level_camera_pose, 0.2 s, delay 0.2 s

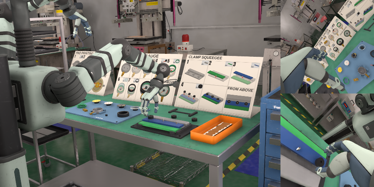R 22 433 1405, 0 100 0, -78 0 -63, 45, tips 13 10 104, 20 68 105, 6 68 105, -9 34 54. L -289 79 1607, 0 100 0, -64 0 -77, 81, tips 13 10 103, 18 -89 104, 3 -89 105, -11 -90 102. Base. Camera 1298, -1 24 97, 100 6 0
R505608601500600500422500437045t500500500i500500500m500500500r500500500 L428520652500600500436500423081t500500500i500500500m500500500r500500500 B500500500

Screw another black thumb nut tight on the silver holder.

R506607603501600500500500400044r500500501
